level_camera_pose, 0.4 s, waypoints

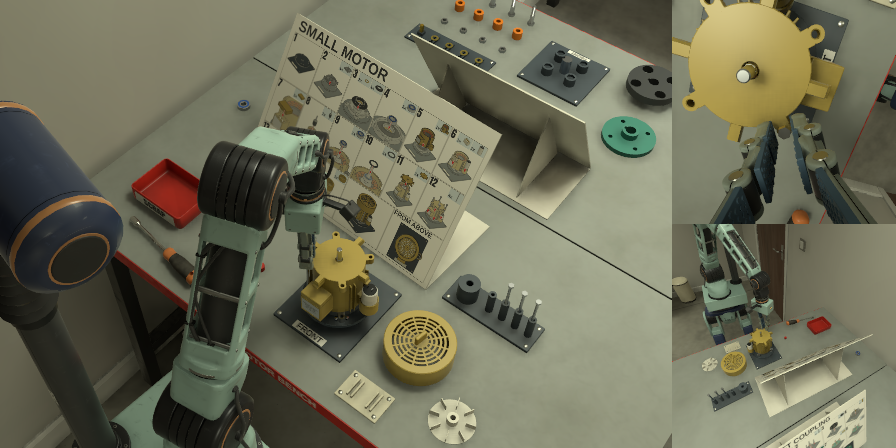R -41 1279 939, 0 100 0, -12 0 -99, 16. Base. Camera 1458, 1 78 62, 100 -1 0
R490820485500600500488500401016 B500500500

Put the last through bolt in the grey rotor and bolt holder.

R490820485500600501413500452016
